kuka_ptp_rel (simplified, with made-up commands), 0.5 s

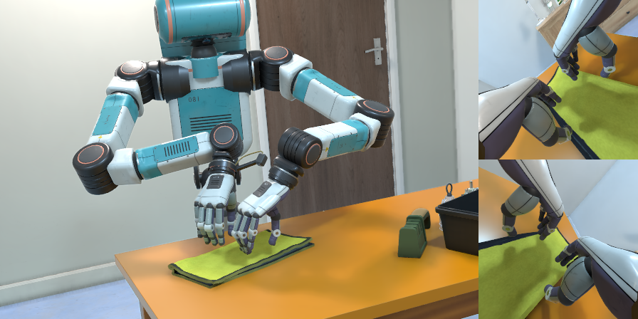R joints 65 18 -80 111 -157 109 -78, 489 15 47, 3 3 -100, 91 -41 1, 50, tips 15 15 122, 21 80 123, 4 80 122, -13 81 119, -28 82 106. L joints 65 39 -65 90 85 -61 -29, 565 84 47, -3 -2 -100, -35 94 -1, 50, tips 15 -15 122, 21 -80 123, 4 -80 123, -12 -81 120, -28 -82 106. Torso joints 315. Camera 1951 49 507, -98 1 -20, 3 99 -10

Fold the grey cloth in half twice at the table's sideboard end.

R: PTP_REL {A1 1.02, A2 -0.08, A3 -5.39, A4 -1.11, A5 -0.76, A6 -1.52, A7 12.90}
R: GRIP(49.8)
L: PTP_REL {A1 -2.90, A2 -0.45, A3 0.48, A4 -1.35, A5 1.13, A6 2.70, A7 3.19}
L: GRIP(50.3)
SET_torso({t1 -1.1})
